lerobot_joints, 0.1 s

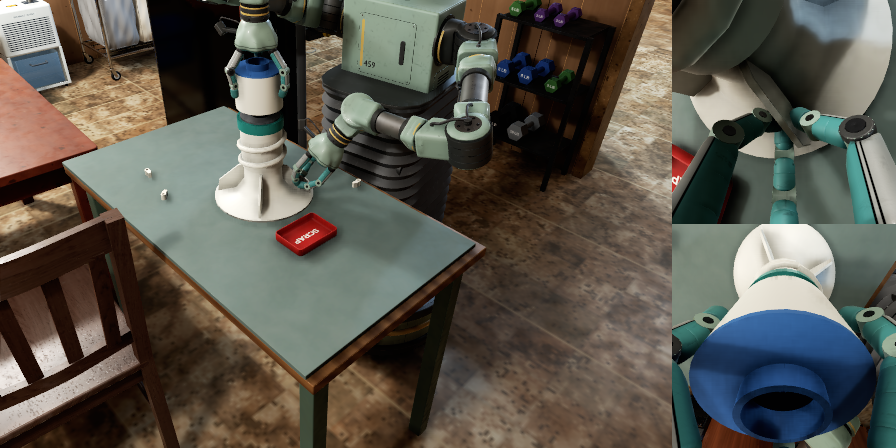R joints 110 27 -83 94 -118 130 44, 479 -113 1051, 0 0 -100, -94 35 0, 100, tips 0 -58 147, 50 29 147, -50 29 147. L joints 79 27 -97 126 -154 74 -58, 433 -34 803, 33 -47 -82, -82 -57 0, 0, tips 0 14 145, 5 -2 145, -4 -2 145. Torso joints 270. Base. Camera 1353 663 1550, -67 -43 -61, -56 83 3
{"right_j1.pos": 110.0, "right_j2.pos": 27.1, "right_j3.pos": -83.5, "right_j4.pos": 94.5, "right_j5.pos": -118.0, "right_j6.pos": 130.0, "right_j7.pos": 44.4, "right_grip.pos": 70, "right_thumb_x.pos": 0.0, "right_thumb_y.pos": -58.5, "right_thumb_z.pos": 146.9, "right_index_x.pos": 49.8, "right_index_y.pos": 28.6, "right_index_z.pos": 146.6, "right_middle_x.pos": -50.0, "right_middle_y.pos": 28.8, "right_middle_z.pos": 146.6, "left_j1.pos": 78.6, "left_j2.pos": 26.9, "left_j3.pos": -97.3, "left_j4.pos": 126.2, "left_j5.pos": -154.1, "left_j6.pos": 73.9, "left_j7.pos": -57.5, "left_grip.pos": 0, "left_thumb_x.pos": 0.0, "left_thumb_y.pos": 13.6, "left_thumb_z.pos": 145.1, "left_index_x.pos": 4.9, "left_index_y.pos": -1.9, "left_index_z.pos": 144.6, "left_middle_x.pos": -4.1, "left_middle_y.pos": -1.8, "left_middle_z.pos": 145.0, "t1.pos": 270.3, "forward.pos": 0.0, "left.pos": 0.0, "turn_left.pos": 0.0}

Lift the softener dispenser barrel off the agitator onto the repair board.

{"right_j1.pos": 110.6, "right_j2.pos": 26.9, "right_j3.pos": -83.6, "right_j4.pos": 94.0, "right_j5.pos": -117.8, "right_j6.pos": 130.3, "right_j7.pos": 43.9, "right_grip.pos": 60, "right_thumb_x.pos": 0.0, "right_thumb_y.pos": -18.2, "right_thumb_z.pos": 139.9, "right_index_x.pos": -2.2, "right_index_y.pos": -2.6, "right_index_z.pos": 126.6, "right_middle_x.pos": 2.1, "right_middle_y.pos": -2.5, "right_middle_z.pos": 126.6, "left_j1.pos": 78.3, "left_j2.pos": 26.8, "left_j3.pos": -97.5, "left_j4.pos": 125.9, "left_j5.pos": -154.0, "left_j6.pos": 73.7, "left_j7.pos": -57.7, "left_grip.pos": 34, "left_thumb_x.pos": 0.0, "left_thumb_y.pos": -19.8, "left_thumb_z.pos": 120.3, "left_index_x.pos": -32.6, "left_index_y.pos": 18.6, "left_index_z.pos": 100.1, "left_middle_x.pos": 34.1, "left_middle_y.pos": 19.7, "left_middle_z.pos": 99.5, "t1.pos": 270.2, "forward.pos": 0.0, "left.pos": 0.0, "turn_left.pos": 0.0}
